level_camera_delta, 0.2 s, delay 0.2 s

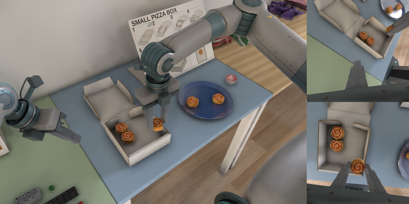R 20 596 493, 1 100 0, 82 -1 57, 46. L -224 558 398, 39 88 27, 92 -33 -22, 0. Base. Camera 1421, 1 71 71, 100 -1 0

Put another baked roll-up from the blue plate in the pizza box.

R428505450500500501499 L500500500500500500501 B500500500
